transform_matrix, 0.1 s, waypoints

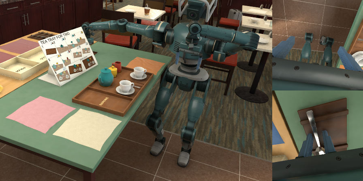R 93 -825 19, 1 1 -100, -18 98 0, 25. L 408 84 259, 0 0 -100, 0 -100 0, 110. Base. Camera 1727 359 810, -80 -35 -49, -44 90 8
right matrix: -0.984 -0.179 0.007 0.093 -0.179 0.984 0.006 -0.825 -0.008 0.004 -1.000 0.019; gripper: 0.025
left matrix: 1.000 0.000 0.000 0.408 0.000 -1.000 -0.001 0.084 0.000 0.001 -1.000 0.259; gripper: 0.110
base: 0.000 0.000 0.000

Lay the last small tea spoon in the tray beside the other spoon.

right matrix: -0.984 -0.179 0.007 0.093 -0.179 0.984 0.005 -0.825 -0.007 0.004 -1.000 0.019; gripper: 0.020
